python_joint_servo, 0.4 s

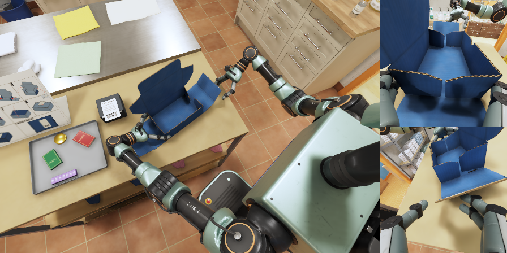R joints 20 29 84 82 -100 31, 508 -235 964, 1 80 -60, 93 -22 -29, 61, tips 0 -39 145, 12 39 146, -12 38 146. L joints 46 8 30 74 -95 -17, 605 106 927, -6 -94 -34, -100 6 0, 126, tips 0 87 137, 12 -89 137, -12 -85 139. Torso joints 760. Base. Camera 223 277 1780, 28 -30 -91, -69 -72 2
right.servo_j([0.342, 0.502, 1.462, 1.439, -1.751, 0.538])
right.gripper.move(0.061)
right.move_thumb(0.000, -0.039, 0.145)
right.move_index(0.012, 0.039, 0.146)
right.move_middle(-0.012, 0.038, 0.146)
left.servo_j([0.804, 0.146, 0.528, 1.290, -1.665, -0.292])
left.gripper.move(0.126)
left.move_thumb(0.000, 0.087, 0.137)
left.move_index(0.012, -0.089, 0.137)
left.move_middle(-0.012, -0.085, 0.139)
torso.move(0.760)
base.move(0.000, 0.000, 0.000)

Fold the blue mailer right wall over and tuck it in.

right.servo_j([0.420, 0.468, 1.283, 1.475, -1.802, -0.234])
right.gripper.move(0.059)
right.move_index(0.012, 0.036, 0.146)
right.move_middle(-0.012, 0.039, 0.146)
left.servo_j([0.799, 0.145, 0.532, 1.292, -1.660, -0.285])
left.move_thumb(0.000, 0.070, 0.145)
left.move_index(0.012, -0.085, 0.139)
left.move_middle(-0.012, -0.059, 0.149)
